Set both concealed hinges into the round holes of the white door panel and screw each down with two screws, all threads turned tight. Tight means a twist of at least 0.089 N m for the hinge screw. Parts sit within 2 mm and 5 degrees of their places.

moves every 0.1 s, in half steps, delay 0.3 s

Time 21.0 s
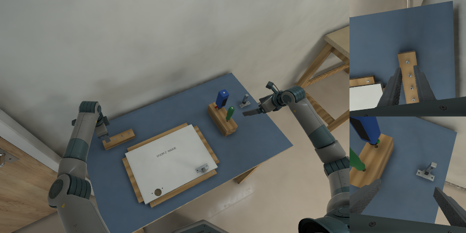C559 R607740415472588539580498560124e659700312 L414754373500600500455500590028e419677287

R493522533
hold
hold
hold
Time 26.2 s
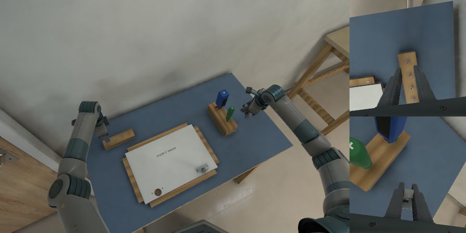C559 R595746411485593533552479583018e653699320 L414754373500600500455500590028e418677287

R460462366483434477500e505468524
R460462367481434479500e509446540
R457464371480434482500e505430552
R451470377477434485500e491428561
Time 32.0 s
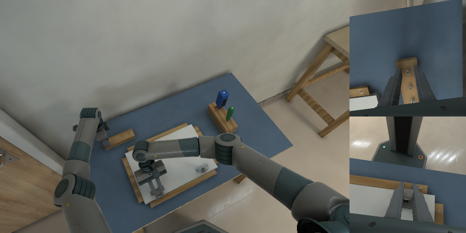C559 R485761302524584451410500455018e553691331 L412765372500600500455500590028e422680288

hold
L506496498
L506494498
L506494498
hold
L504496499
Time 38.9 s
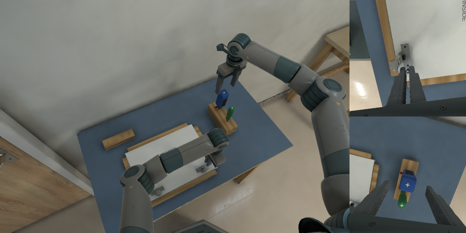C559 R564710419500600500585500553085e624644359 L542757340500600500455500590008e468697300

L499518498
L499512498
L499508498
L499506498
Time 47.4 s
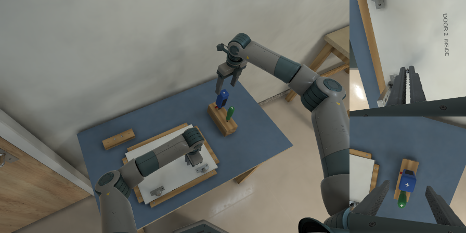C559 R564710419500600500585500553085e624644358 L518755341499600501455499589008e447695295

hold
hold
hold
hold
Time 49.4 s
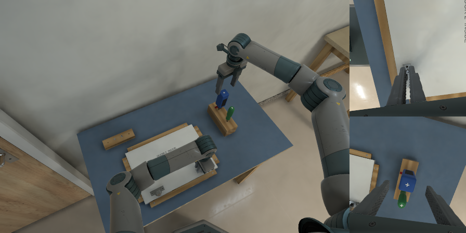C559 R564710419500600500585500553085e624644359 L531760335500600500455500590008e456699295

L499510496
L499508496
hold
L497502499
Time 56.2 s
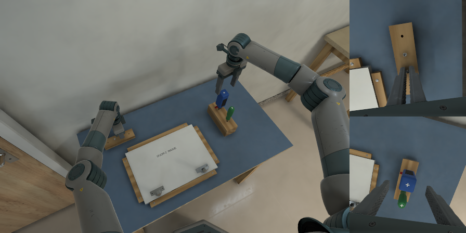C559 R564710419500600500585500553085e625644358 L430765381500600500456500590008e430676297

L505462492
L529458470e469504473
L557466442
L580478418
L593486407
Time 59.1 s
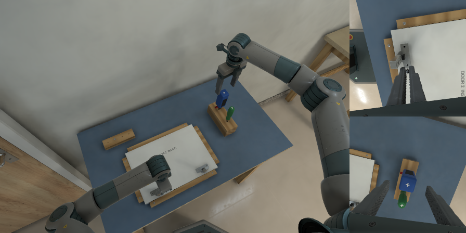C559 R563710419500600500585500553085e624644358 L486755313500600500456500590008e415694268

L504538499
L502532499
L501526497
L499518498
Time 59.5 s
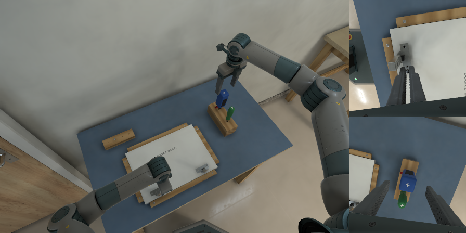C559 R564710419500600500585500553085e624644358 L487760313500600500455500590008e416695267

L499512498
L499508498
L501506497
hold
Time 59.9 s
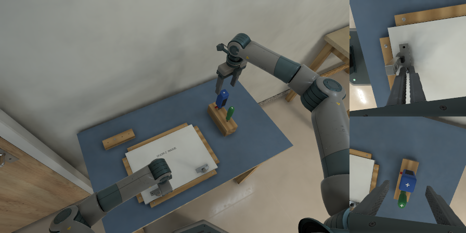C559 R564710419500600500585500553085e624643358 L487764313500600500456500590008e416697266

hold
hold
hold
L500498500499500498512
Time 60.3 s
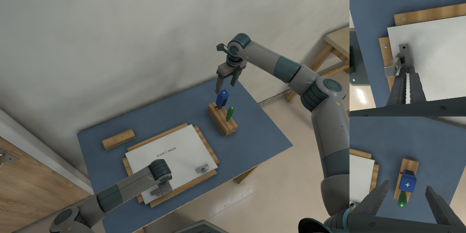C559 R563710419500600500585500553085e624644358 L487766313500600500456500590008e417698265

hold
L499498498
hold
L499496498
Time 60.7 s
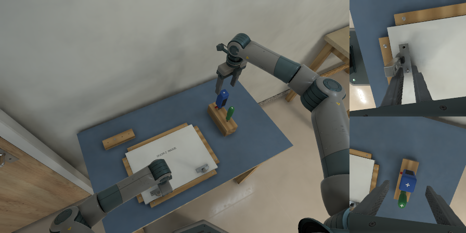C559 R563709419500600500585500553085e624644359 L487766313500600500456500590020e417698265

R500504496501504502500 L499482498
R500512496501508502500 L497464503
R500524496500512500500 L483454530
R500534496500514500500 L467454560500500500503
R500546496500512500500 L445466585
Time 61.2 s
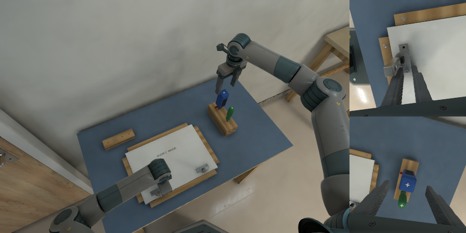C559 R563710419500600500585500553085e624644358 L487765313500600500456500590020e416698265

R501556497500510500500 L429476595
R501564497 L418484595
R499566498 L413488593
R499568496 L408492590503500501500
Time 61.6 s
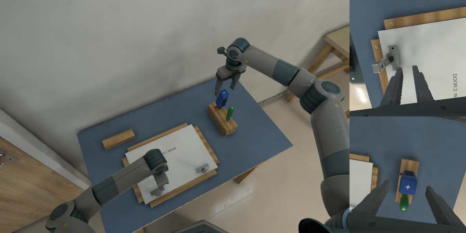C559 R564716418500600500589500546085e625647358 L482758322500600500456500590023e415692270

R500566496 L406496589
R501562497 L405496587
R499554498 L405496587
R499542498 L405496587
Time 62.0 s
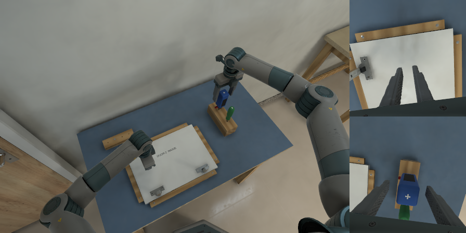C559 R564728418500600499590500544085e623653357 L467756339501600499456501590023e412685274

R499530496 L405498587
R501514497 L403500584
L401504578503500501503
L402508569
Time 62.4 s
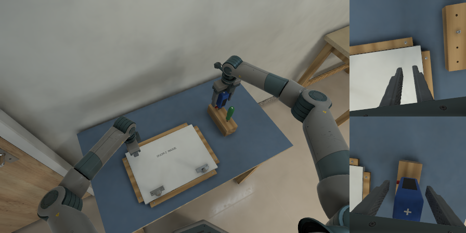C559 R564738418500600499590500544085e621658356 L450755355500600500456501590023e413680279

L406512557
L424514542
L445510525
L470506511
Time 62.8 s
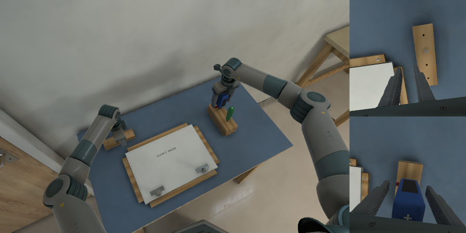C559 R564740418500600500590500544085e621659356 L432756370501600500456501590026e417675287

hold
hold
hold
hold
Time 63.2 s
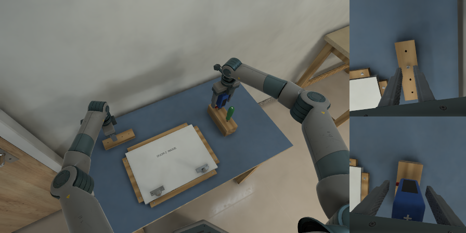C559 R564740418500600500590500544085e621659356 L421759376501600500455500590026e421673292

hold
hold
R501498497
hold
hold
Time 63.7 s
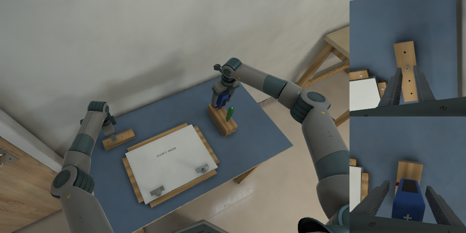C559 R564740418500600500590500544085e621659356 L421759377500600501456500590026e421673292

L501510497
R501498497 L501522497
L503530497
L502528495
L502520495
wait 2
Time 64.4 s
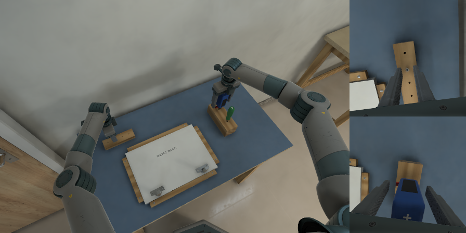C559 R564740418500600500590500544085e621659356 L421762377500600500456500590026e423675293

hold
hold
hold
L501496497
hold
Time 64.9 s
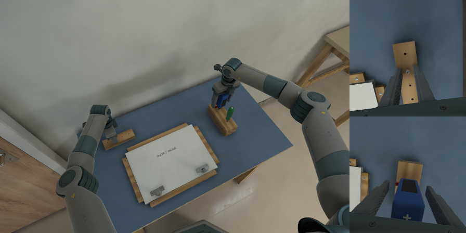C559 R564741418500600500590500544085e621659356 L421765376500600501456500590026e424676293

hold
L501496497500500500474
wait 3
R501498497500502500500 L500486496
R501498497500508500500 L502468495
R499498496500514500500 L514458480
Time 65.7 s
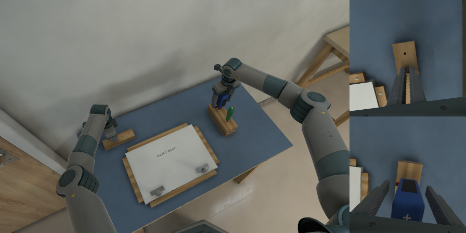C559 R564741418500600500590500544085e621659356 L421765376500600500456500590008e424676293

R499498496500520500500 L537462452
R499496496502520499500 L558474420e446520437
R499496496502518499500 L573484400
R500496496500514500500 L580488390
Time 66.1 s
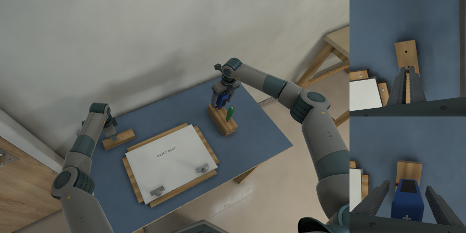C559 R564741418500600500592500539085e621659356 L422760375500600501455499590008e421674291

L583492387
L585494386
L585496386
L586494388
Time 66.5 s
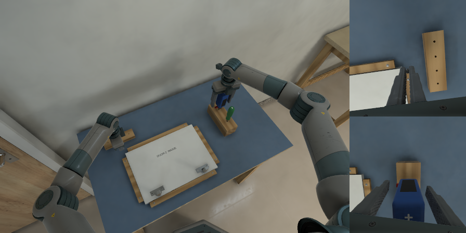C559 R564740418500600500596500529085e621659356 L435757358499600502456498590008e410678278

L586494388
L587494386
L587494386
L584494389
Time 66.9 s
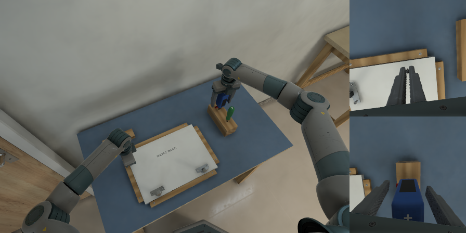C559 R564741418500600499596500528085e621659356 L450756339500600501456499590008e405681267

L580494395
L570494409497500499500
L554496428
L535496452
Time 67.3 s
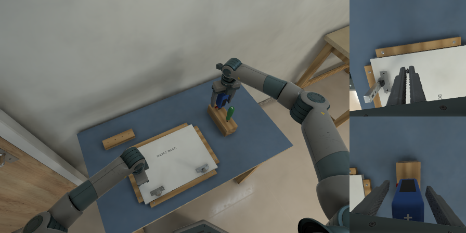C559 R564740418500600499596500528085e621659356 L465755319500600501455499590008e403685260

L519498476
R499498498
hold
hold
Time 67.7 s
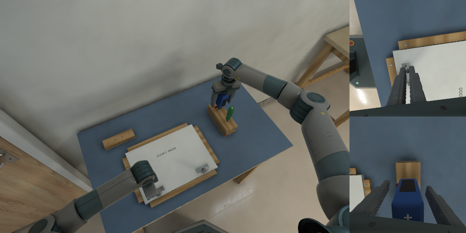C559 R564740418500600499596500528085e621659356 L473754307500600500455500590008e404689257

hold
hold
hold
L499500498
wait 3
L504514499
L506528498
L507538497
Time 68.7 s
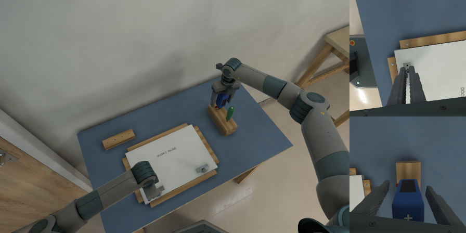C559 R563741418500600500596500528085e621659356 L474755307500600500455500590008e405689257

L507540497
L505534496
L503526497
L500518500
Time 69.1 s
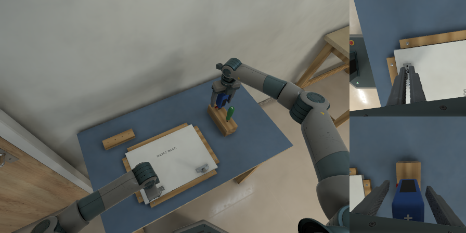C559 R564741418500600500596500528085e621659356 L475759307500600500455500590008e406691257

L499512498
L501508497
L501506497
hold
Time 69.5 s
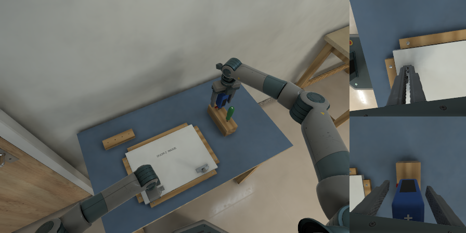C559 R564741418500600500596500528085e621659356 L475764307500600500455500590008e407693256

L501504497
hold
hold
L501500497
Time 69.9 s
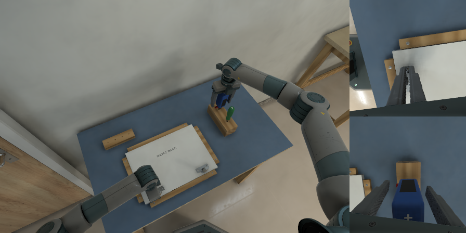C559 R564740418500600500596500528085e621659356 L475765307500600500455500590008e407694255

L501496497
hold
L499496498
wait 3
L499500498
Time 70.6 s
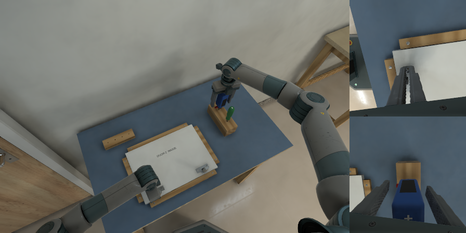C559 R563741418500600499596500528085e621659356 L475765307500600500455500590008e407694255

L499504498
L499506498
hold
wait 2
L501498497500498500512
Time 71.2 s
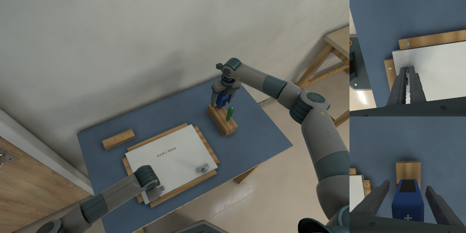C559 R564741418500600500596500528085e621659356 L475766307500600500455500590008e407694255

hold
hold
hold
L500496500
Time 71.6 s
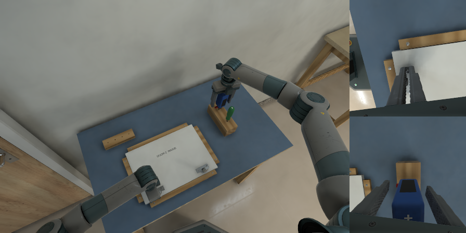C559 R563741418500600500596500528085e621659356 L475766307500600500455500589008e407694255

R501498497502494499500 L500482500
R501498497502490499500 L493466498501502502512
R503498497500484500500 L467452498504500505500
R503496497500480500500 L435448497508500510516
R503496497500480500500 L403448498513500512500
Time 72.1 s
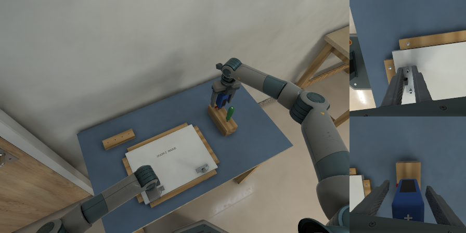C559 R564741418500600500596500528085e621659356 L475766307500600500455500589020e407694255

R500496496500484500500 L385452496516500515516
L378454495516500515500
L376452496517500517515
L375452498515500518500
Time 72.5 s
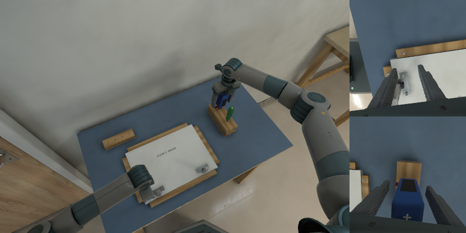C559 R564741418500600500593500538085e621659356 L468758307497600503455495589048e401687252

L375452498517500517516
L376452496517500517500
L376452496517500517516
L376450496517500517500
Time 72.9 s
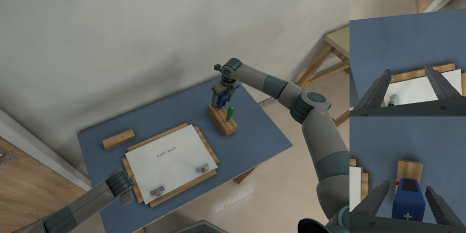C559 R564740418500600500590500543085e621659356 L443748307486598515456480588079e391676239

L377452497515500518512
L385454496515500518500
L399458498515500516505
L422466497511500513500
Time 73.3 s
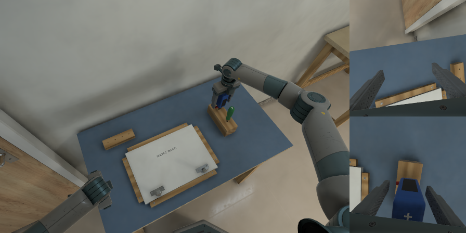C559 R564740418500600500590500543085e621659356 L421740306476594525459467585111e384664224

L445476497507500508500
L471486498504500505500
hold
hold
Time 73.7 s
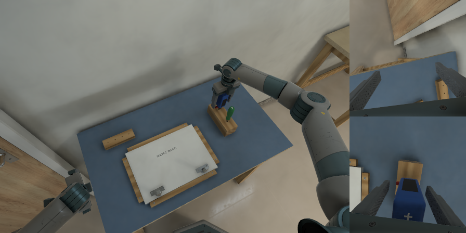C559 R564740418500600500590500543085e621659356 L402733306468589533463456582128e381655212

hold
hold
hold
hold
R504498499 L504498499
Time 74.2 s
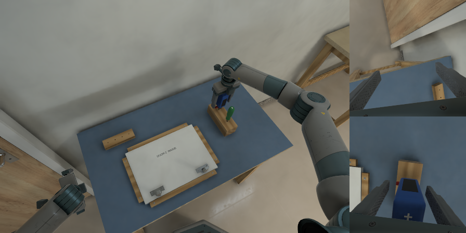C559 R564740418500600500590500543085e621659356 L398731306466588534464454581128e381653210

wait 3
R504498499501500502460
R503498497501500502460
R503500497500500500460
R501500497500500500460
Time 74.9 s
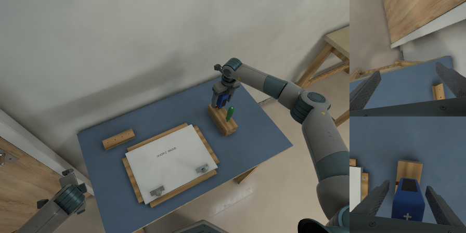C559 R564740418500600500590500543085e621659356 L398731306466588534464454581128e381653210

R499496498500498500490
R501482497500500500490
R501464497500500500490
R501440497
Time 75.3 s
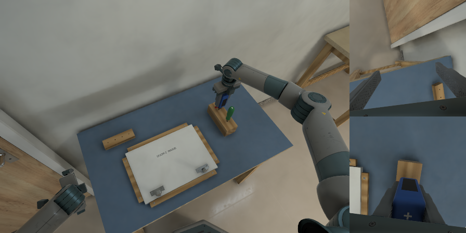C559 R564740418500600500590500543042e622659356 L398731306466588534464454581128e381653210

R501424497
R501414497
R501414497
R502426499
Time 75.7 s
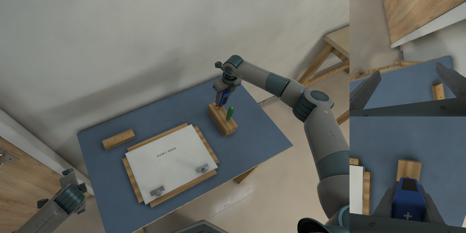C559 R564736418500600500590500543042e623657356 L398732306466588534464454581128e381653210

R502444499
R502466499
hold
R503492497
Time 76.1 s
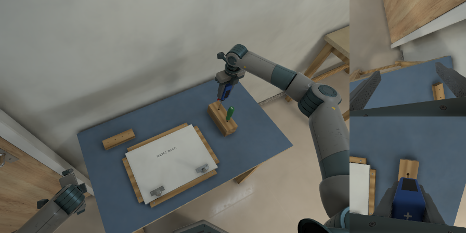C559 R564722418500600500590500543042e625650357 L398731306466588534464454581128e381653210

hold
hold
R494498483
R483502466
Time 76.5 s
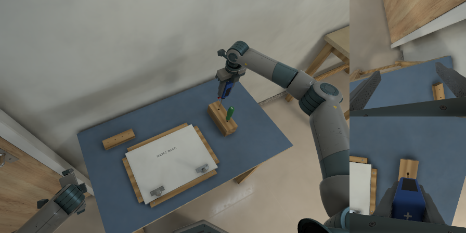C559 R564718418500600500590500543042e625648358 L398731306466588534464454581128e381653210

R467506440
R454508419
R445510401
R442512392
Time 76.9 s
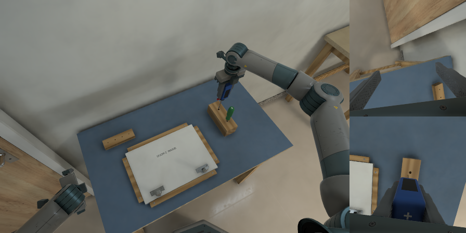C559 R562718415500600500590500543042e626649357 L398731306466588534464454581128e381653210

R441512385
R447512383
R456514380
R466514376
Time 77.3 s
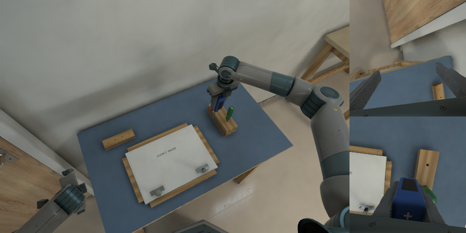C559 R552721398500600501590499543042e627652356 L398731306466588534464454581128e381653210

R480514373e502518495
R490514371
R500514370
R504514370
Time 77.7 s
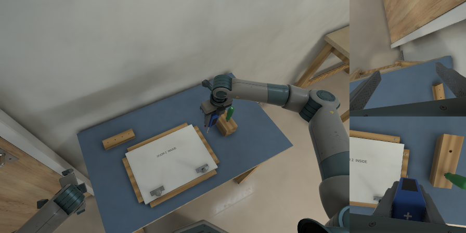C559 R544724376500600501590500543042e627656356 L398731306466588534464454581128e381653210

R509512377
R509510388
R507508412
R506506436
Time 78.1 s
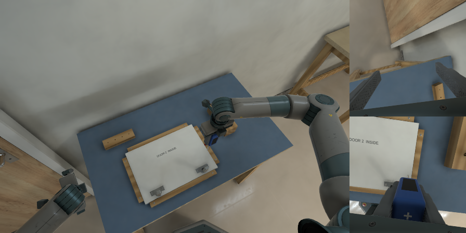C559 R543727354500600501590500543042e628660354 L398731306466588534464454581128e381653210

R504502464
hold
hold
hold
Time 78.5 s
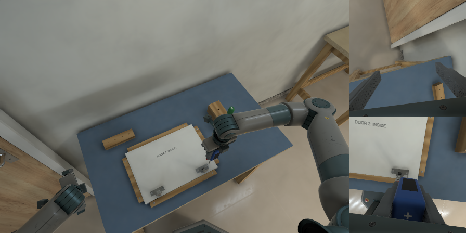C559 R544729339500600500590500543042e628664353 L398731306466588534464454581128e381653210

R498504505
R495512510
R495518510
R498518507
R501516502
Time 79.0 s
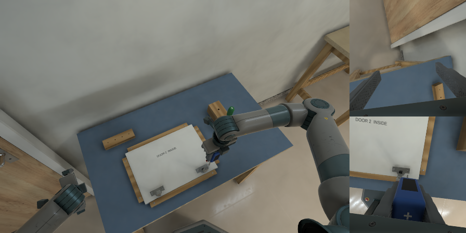C559 R544729338500600500590500543042e628665353 L398731306466588534464454581128e381653210

R502512499
R502510499e500500500
R502508499
R502504499
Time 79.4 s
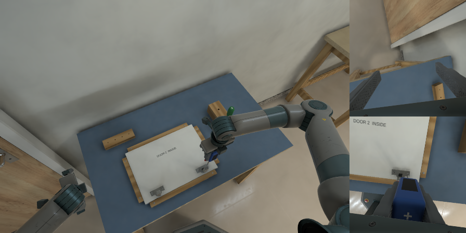C559 R543733340500600500590500543042e627666352 L398732306466588534464454581128e381653210

hold
hold
R504504499
R502508499
